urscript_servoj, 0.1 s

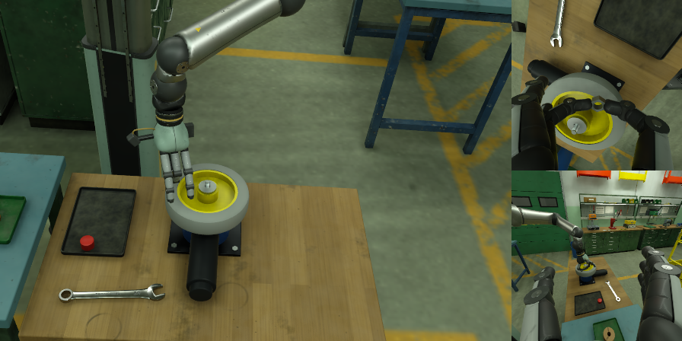R joints 48 48 -24 96 -65 42 139, 558 -124 552, 2 100 -7, 100 -1 8, 126, tips 0 -75 145, 23 74 147, 0 74 147, -23 74 147. L joints 74 67 -93 113 -71 -23 166, 475 365 184, 19 7 -98, -81 -55 -20, 14, tips 0 19 128, 23 -78 145, 0 -13 130, -23 -78 145. Torso joints 893. Camera 1364 673 1108, -72 -9 -69, -21 97 9
servoj([0.8460, 0.8351, -0.4123, 1.6687, -1.1283, 0.7356, 2.4180]) # right
rq_move(0) # right
set_thumb([0.000, -0.075, 0.145]) # right
set_index([0.023, 0.074, 0.147]) # right
set_middle([0.000, 0.074, 0.147]) # right
set_ring([-0.023, 0.074, 0.147]) # right
servoj([1.2921, 1.1705, -1.6154, 1.9646, -1.2346, -0.3975, 2.9005]) # left
rq_move(226) # left
set_thumb([0.000, 0.019, 0.128]) # left
set_index([0.023, -0.078, 0.145]) # left
set_middle([0.000, -0.013, 0.130]) # left
set_ring([-0.023, -0.078, 0.145]) # left
set_torso([0.893])

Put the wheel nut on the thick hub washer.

servoj([0.8471, 0.8348, -0.4135, 1.6673, -1.1289, 0.7354, 2.4173]) # right
servoj([1.3167, 1.1992, -1.5778, 1.8281, -1.3226, -0.2165, 2.8966]) # left
rq_move(255) # left
set_thumb([0.000, 0.014, 0.126]) # left
set_middle([0.000, -0.006, 0.127]) # left
